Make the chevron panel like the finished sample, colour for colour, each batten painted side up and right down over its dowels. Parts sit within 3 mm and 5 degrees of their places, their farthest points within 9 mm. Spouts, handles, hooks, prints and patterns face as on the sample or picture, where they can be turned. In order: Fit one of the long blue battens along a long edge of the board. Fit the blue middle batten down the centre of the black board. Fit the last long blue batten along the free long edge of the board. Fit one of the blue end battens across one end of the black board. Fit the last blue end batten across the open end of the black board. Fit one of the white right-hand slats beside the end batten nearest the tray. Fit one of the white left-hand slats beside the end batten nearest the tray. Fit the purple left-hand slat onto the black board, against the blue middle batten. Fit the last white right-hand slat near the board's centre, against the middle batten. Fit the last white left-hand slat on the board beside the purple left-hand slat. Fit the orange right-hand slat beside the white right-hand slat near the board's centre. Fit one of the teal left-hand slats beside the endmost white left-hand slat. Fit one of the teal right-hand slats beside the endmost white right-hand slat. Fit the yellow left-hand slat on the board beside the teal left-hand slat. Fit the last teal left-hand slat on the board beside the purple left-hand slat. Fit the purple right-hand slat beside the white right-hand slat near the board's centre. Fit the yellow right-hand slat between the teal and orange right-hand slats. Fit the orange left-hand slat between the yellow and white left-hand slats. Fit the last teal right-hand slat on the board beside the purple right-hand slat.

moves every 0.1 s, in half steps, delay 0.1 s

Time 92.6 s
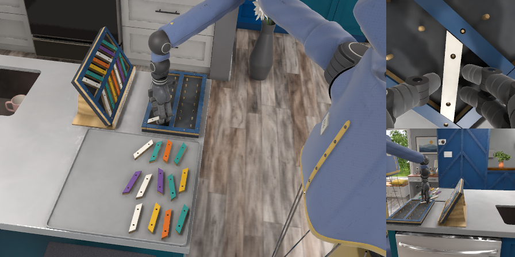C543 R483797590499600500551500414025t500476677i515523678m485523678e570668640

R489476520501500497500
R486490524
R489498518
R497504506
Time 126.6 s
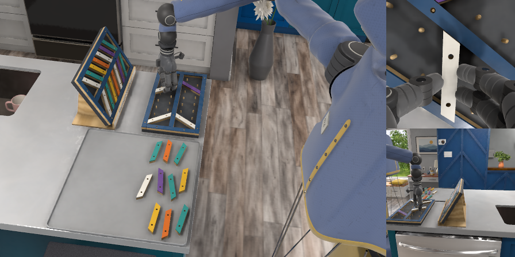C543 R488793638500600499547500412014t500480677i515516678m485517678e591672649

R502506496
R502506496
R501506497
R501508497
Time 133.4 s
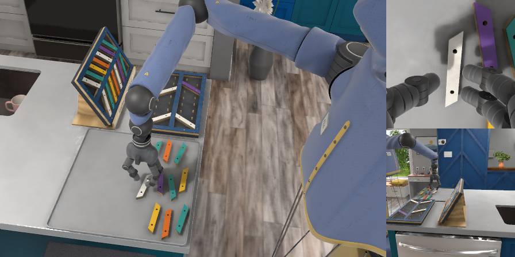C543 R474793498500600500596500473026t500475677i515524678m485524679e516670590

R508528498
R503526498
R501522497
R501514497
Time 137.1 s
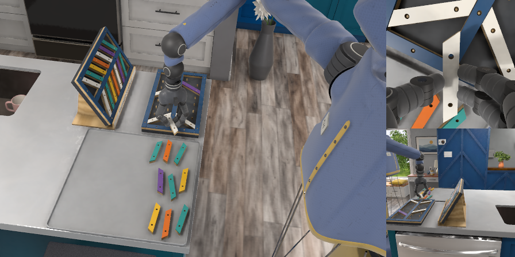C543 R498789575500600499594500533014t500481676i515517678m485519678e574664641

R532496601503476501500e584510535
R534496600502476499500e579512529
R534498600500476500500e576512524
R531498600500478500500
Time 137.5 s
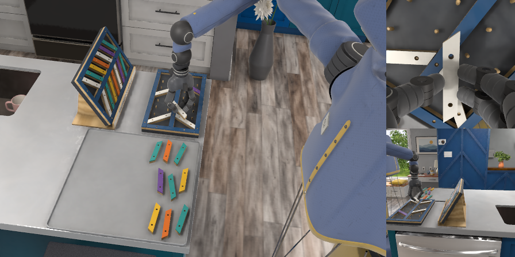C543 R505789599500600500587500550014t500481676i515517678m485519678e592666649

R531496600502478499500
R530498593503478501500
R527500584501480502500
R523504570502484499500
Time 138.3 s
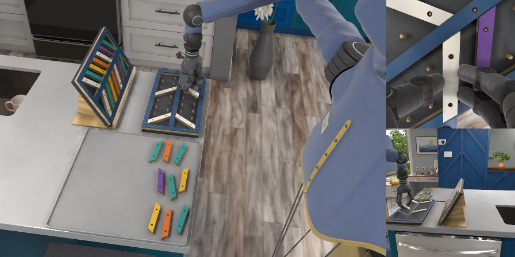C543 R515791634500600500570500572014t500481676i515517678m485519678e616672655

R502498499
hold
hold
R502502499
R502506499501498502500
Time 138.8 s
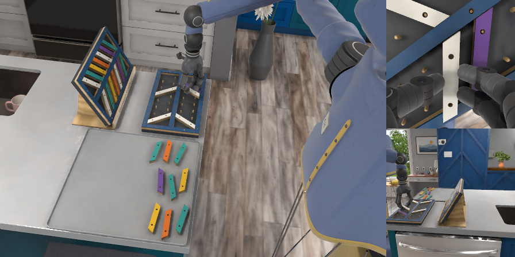C543 R516792635500600500570500572014t500481676i515517678m485519678e616672655

R502508499
R502506496
R502506496
R502506496
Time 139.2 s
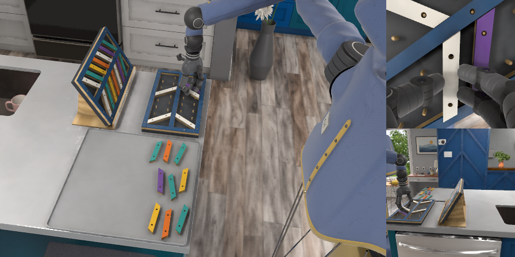C543 R516795635499600501569500572014t500481676i515517678m485519678e616673655

R503508498e495496498
R502510499
R501506497
hold
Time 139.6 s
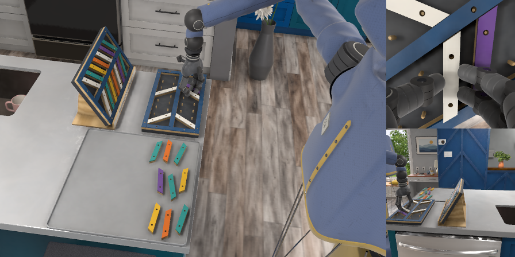C543 R516797635499600501569500573014t500482676i515517678m485519678e615672655

hold
Rt500507498i500494498m500495498
Rt500501500i500499500m500499500
Rt500499500i500502500m500502500
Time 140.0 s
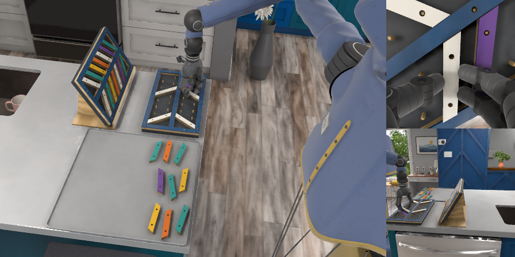C543 R516797635499600501569500573015t500481676i515518678m485519678e615672654

Rt500498499i500503500m500503500
Rt500497499i500504500m500504500
Rt500497499i500504500m500504500
Rt500498500i500505500m500505500
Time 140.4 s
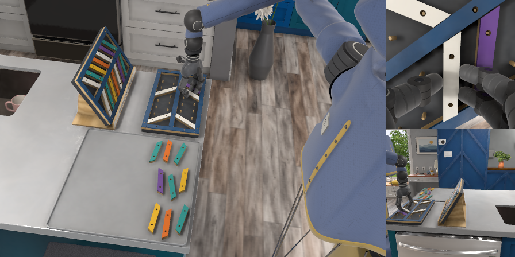C543 R516797635499600501569500573019t500478676i515519678m485521678e615672655

Ri500505501m500505501
R503488501i500505501m500505501
R503470501i500505501m500505501
R495464491i500504501m500504501
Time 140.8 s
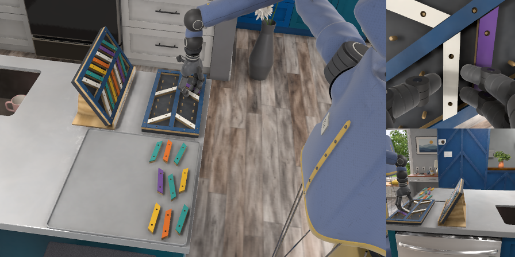C543 R516796635499600501569500573023t500477676i515522678m485523678e615672655

R483476478t500499500i500501500m500500501
R479490475499500498500t500499501i500499500m500498500
R485498481
R494504490
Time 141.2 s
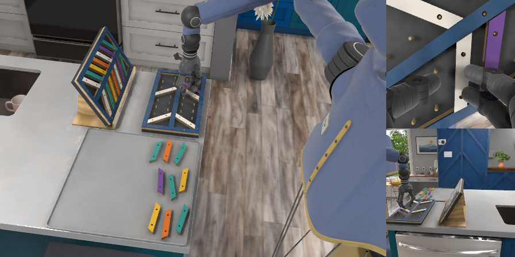C543 R512792632500600500569500572026t500476676i515524678m485525679e612671654

R500512496t500499500
R504516500m500499500
R504514500
R502510496
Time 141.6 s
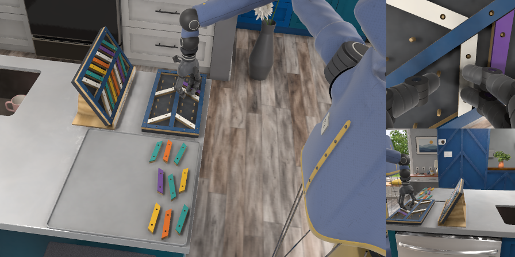C543 R512794631500600500569500572026t500475677i515523678m485524678e611671654

hold
hold
hold
R502498496
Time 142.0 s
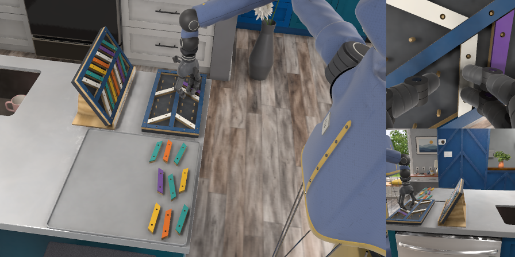C543 R512795631500600501569499572026t500475677i515523678m485524678e610671654

R502486495498502501500
R499476482498506501500
R495470464498510501500
R492474438500518500500e474486494
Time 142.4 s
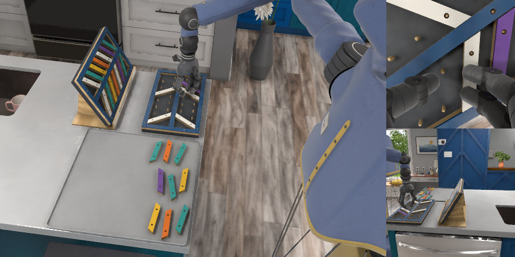C543 R511792629500600500571500570026t500475677i515524678m485524678e610671654

R487482416500526500500e461484492
R481490402500530500500e450490489
R481494398500532500500e444492486
R481496398500532500500e437492483
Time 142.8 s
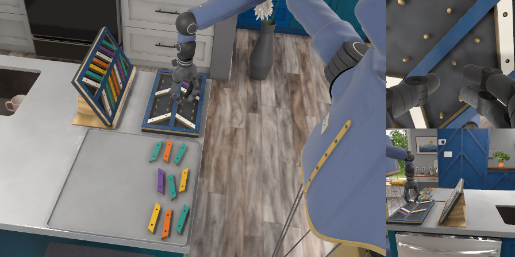C543 R508789610500600500584500554026t500475677i515524678m485524678e602668652

R483496397500532500500e436494481
R485498396500532500500e432496477
R483496397500532500500e431496475
R480496396498532501500e428496470
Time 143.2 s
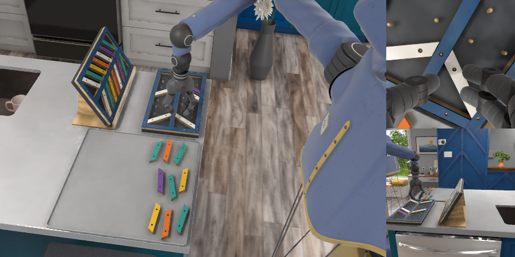C543 R503789588500600501595500532026t500475677i515524678m485524678e587666647

R482498395498532501500e425498465
R482498395500532500500e425502465
R481498398500532500500e425502462
R483502406498530501500e431504459
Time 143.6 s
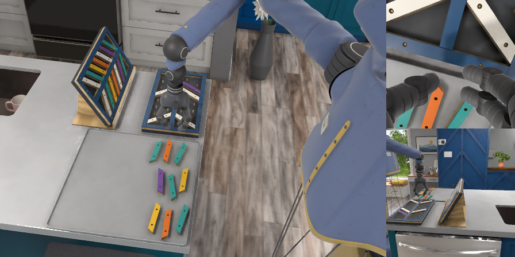C543 R499789565500600501600500508026t500475677i515524678m485524678e569664639

R486502414498526501500
R490506430498520501500
R493510447500516500500
R496510468500510500500
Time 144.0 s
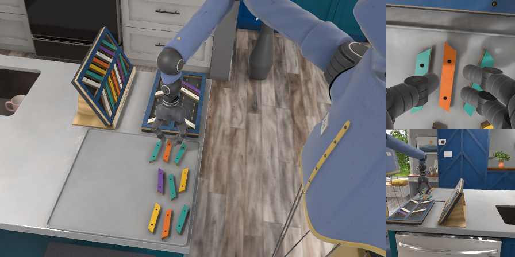C543 R496790549500600500600500491026t500475677i515524678m485524678e554665630

R499512482500506500500
R502508492498502501500
hold
R502496499
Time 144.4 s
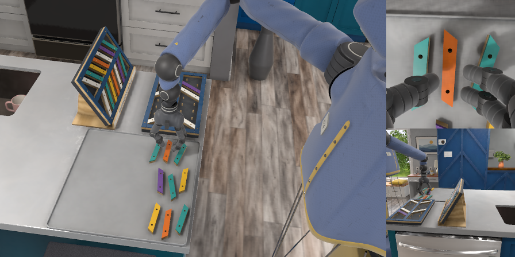C543 R495793544500600500599500485026t500475677i515524678m485524678e550667627

hold
R501498497
R500510500
R500522500
R502526499e496514498
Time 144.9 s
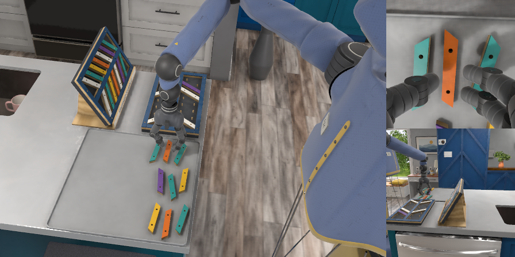C543 R495794545500600500599500486026t500475677i515524678m485524678e550668627

R502526499e496512498
R502520499
R503514498
R502506496
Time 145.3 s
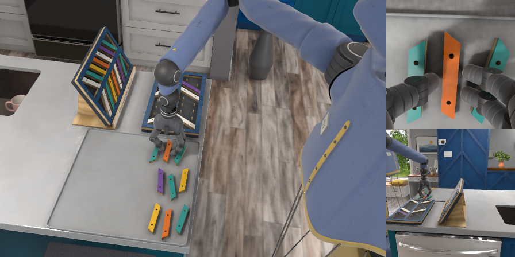C543 R494800545500600500599500485026t500475677i515524678m485524678e549670626

hold
hold
hold
Rt500505500i500495500m500495500
hold
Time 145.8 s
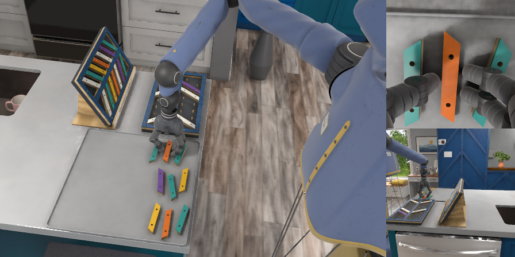C543 R494801545500600500599500485026t500475676i515524678m485523678e549671626

Rt500505500i500495500m500494500
Rt500505500i500495500m500494500
R503500498t500506500i500495500m500494500
Rt500502499i500499499m500499499
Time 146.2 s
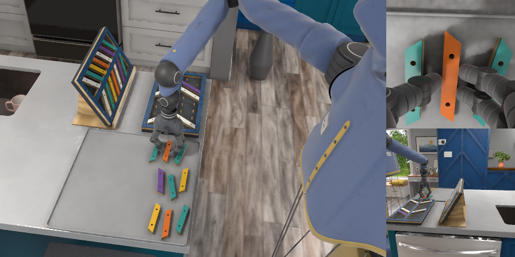C543 R494801545499600500599501485017t500478677i515518679m485517679e549671626

Rt500507497i500496498m500496498
Rt500512495i500492497m500492497
Rt500515494i500490496m500489496
hold
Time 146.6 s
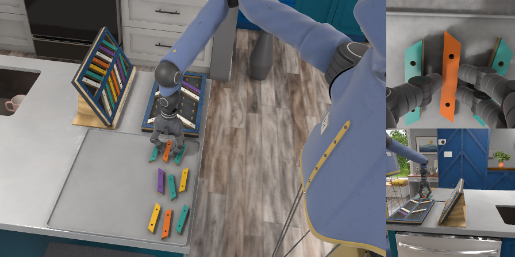C543 R494801545499600500599501485015t500479677i515517678m485517678e549671626

hold
hold
R503486498
R503472501
R501460513502506499500
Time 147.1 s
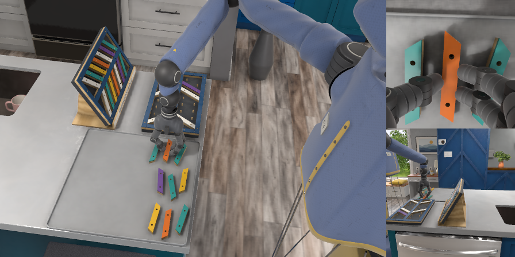C543 R494800545500600500599500485014t500480676i515517678m485516678e549671626

R499454531502512499500
R495456560500520500500
R493466585500528500500e563488542
R493480601500532500500e568494542
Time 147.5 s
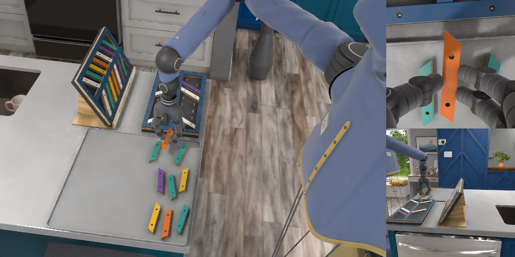C543 R493791555500600500597500474014t500480676i515517678m485516678e556667631

R490490604500534500500e562502536
R491494602502534499500e554508531
R492496603503534501500e552508528
R492498603503534501500e552510526
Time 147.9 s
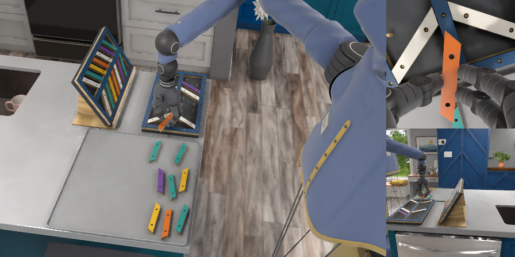C543 R491789579500600499586500450014t500480676i515517678m485516678e570666640

R491496606503534501500e548508523
R493498605502534499500e538508518
R492498603500534500500e537508516
R492500599503534501500e530508513
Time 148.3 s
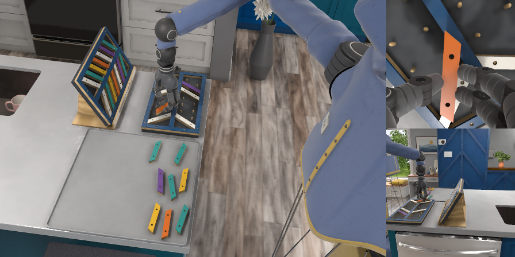C543 R489789600500600499573499431014t500480676i515517678m485516678e580667645

R495500588503530501500
R493500573503524501500
R495504556503518501500
R498506533503512501500
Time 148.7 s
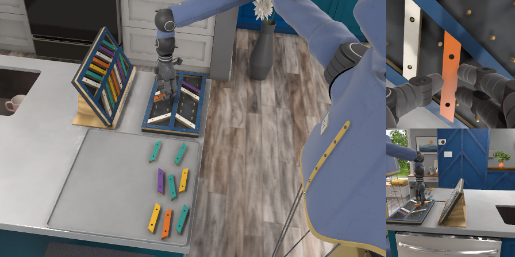C543 R487790622500600499553499416014t500480676i515517678m485516678e586669647

R502508515503506501500
R502504503
R502500499
hold
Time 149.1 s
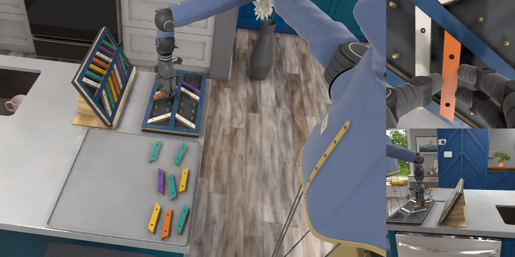C543 R487792626500600500550500413014t500480676i515517678m485516678e587670647

hold
R502500495499500503500
R502504495498502504500
R501506497
R501506497498500501500
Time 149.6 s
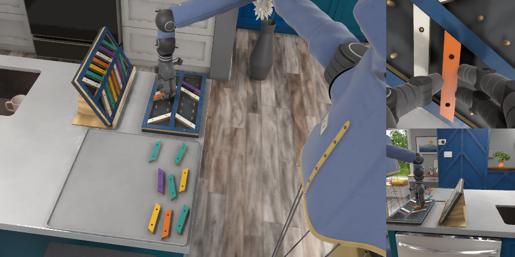C543 R487793626499600499549500413014t500480676i515517678m485516678e588671648

R501506497
R503506498
R503508498
R502510496
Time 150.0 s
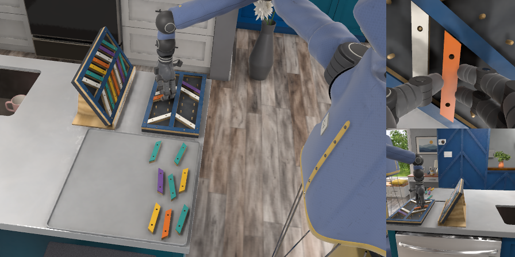C543 R487795626499600499549500413014t500480676i515517678m485516678e588672648

R501506497
hold
hold
Rt500510497i500492498m500491497
Rt500503499i500497499m500497499
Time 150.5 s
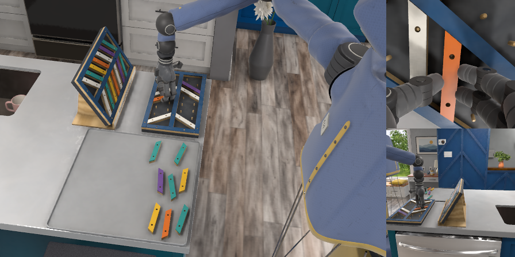C543 R487797626498600499549500413014t500480676i515517678m485516678e587672648

Rt500499500i500501500m500501500
Rt500498500i500502500m500502500
Rt500496500i500503500m500503500
Rt500495500i500503499m500503499
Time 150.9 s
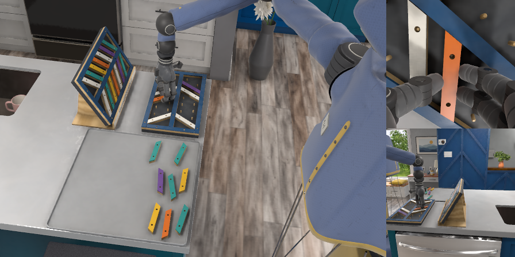C543 R487797626498600499549500413016t500480676i515519678m485519679e587672648

hold
Rt500494501m500501500
R501492497t500494501i500501500
R502476499t500493502
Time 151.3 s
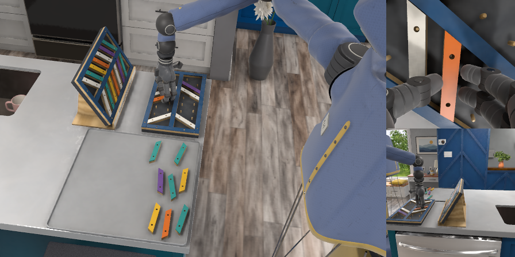C543 R487797626499600499549500413020t500479675i515522677m485521678e587673648

R499462503t500493502e503486501
R492468514502500499500t500497501m500502500e488484495
R487482526502500496500t500502500i500501501
R488496523
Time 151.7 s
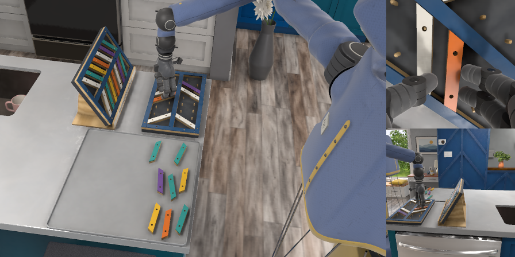C543 R486792627498600499549500413027t500472677i515522677m485522678e587670648

R491502512
R498506504i500501500
R503512498
R504514495
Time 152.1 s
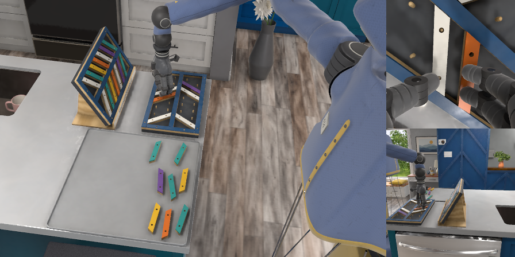C543 R484793631500600499549499413026t500475676i515523678m485523678e585670647

R502510496
hold
R503506498m500502501
Rm500503501
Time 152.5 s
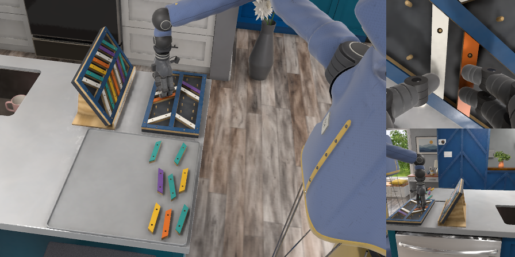C543 R484794631500600499550499413025t500475676i515523677m485522677e584671646

Ri500502501
R502504499
R502494499i500502502m500504502
R502484495i500502502m500504502
R504474482503496501500i500501501
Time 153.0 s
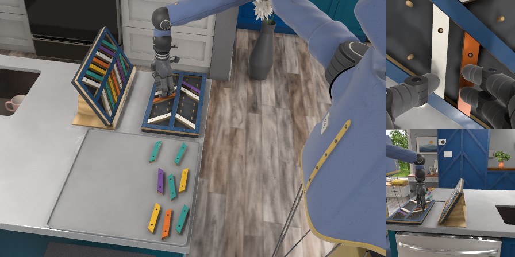C543 R484794631500600499550499413027t500475676i515524679m485524678e584671646

R503470464503490501500i500499499m500499499
R501474437500484500500
R500482415500478500500e473490488
R499490404500474500500e466488485
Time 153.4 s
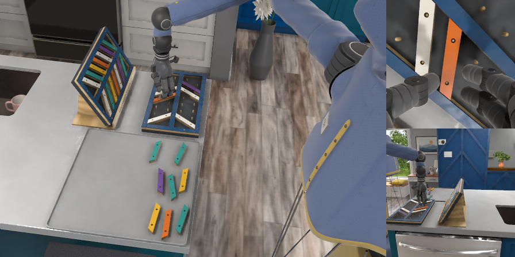C543 R484789621500600500558500418026t500475676i515523678m485524678e584669646

R498494400499470498500
R499496397499470498500
R501496396498472501500
R502496393498470501500
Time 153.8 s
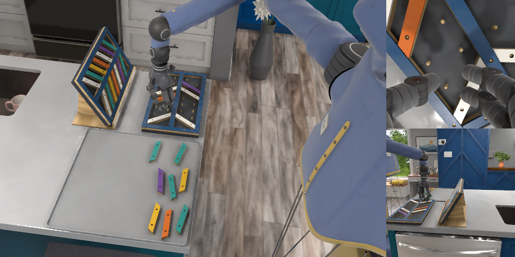C543 R483789599500600501574501433026t500475676i515523678m485524678e576667643

R501496396499470498500e448496474
R498498395499472498500e444492470
R497498394498472501500e445494467
R501498396498470501500e446498466
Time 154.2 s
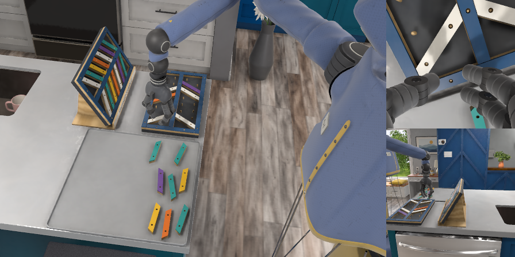C543 R483789576500600501587500451026t500475676i515523678m485524678e565665637

R501498396499470498500e442498462
R500500403499474498500e443502461
R500504415498476501500e451506463
R500508431498480501500
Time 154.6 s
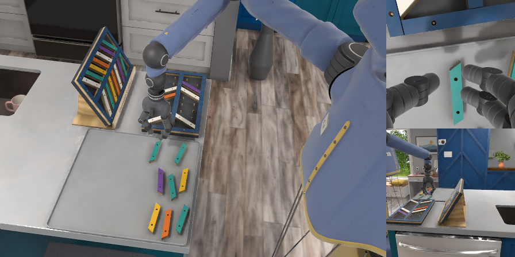C543 R482789554500600500596500471026t500475676i515523678m485524678e552664628

R501510449500486500500
R502512467500492500500
R502512483498496501500
R502506492
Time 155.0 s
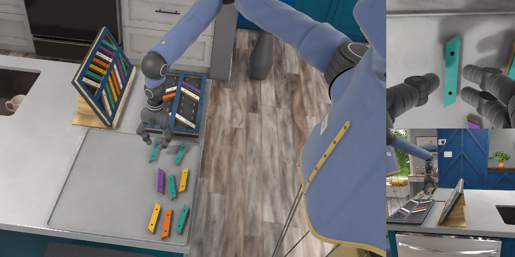C543 R482792544500600501598500481026t500475676i515523678m485524678e544666622

hold
R502496499500500500500
hold
R502500496
R502510496
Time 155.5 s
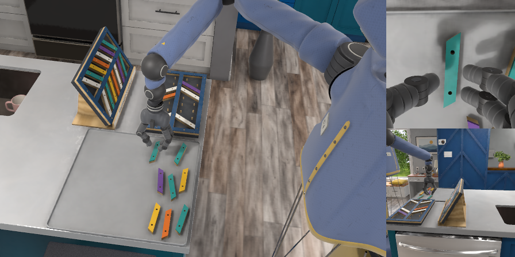C543 R482793544500600500598500481026t500475676i515523678m485524678e544666622

R502520496
R502526496
R502526499
R502520499
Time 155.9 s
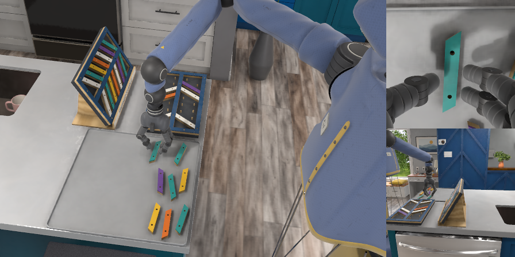C543 R482797543500600500598500481026t500475676i515523678m485524678e543669621

R503514498
R502506496
hold
hold
